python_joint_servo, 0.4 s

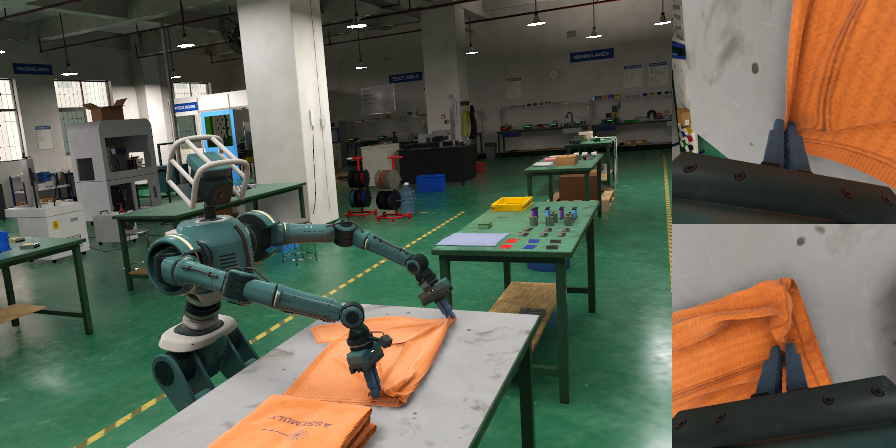R joints 86 18 -112 43 -81 59 27, 671 -210 819, 24 -1 -97, -1 -100 0, 7. L joints 85 40 -110 51 94 -39 104, 684 392 825, 51 1 -86, -86 1 -51, 3. Torso joints 361. Base. Camera 1319 -1560 1512, -46 87 -16, 89 46 -9
right.servo_j([1.507, 0.306, -1.960, 0.746, -1.422, 1.033, 0.471])
right.gripper.move(0.007)
left.servo_j([1.477, 0.702, -1.921, 0.887, 1.642, -0.686, 1.810])
left.gripper.move(0.003)
torso.move(0.361)
base.move(0.000, 0.000, 0.000)

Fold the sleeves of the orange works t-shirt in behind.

right.servo_j([1.589, 0.373, -1.982, 0.902, -1.487, 0.992, 0.557])
right.gripper.move(0.002)
left.servo_j([1.476, 0.702, -1.921, 0.886, 1.641, -0.685, 1.811])
left.gripper.move(0.005)
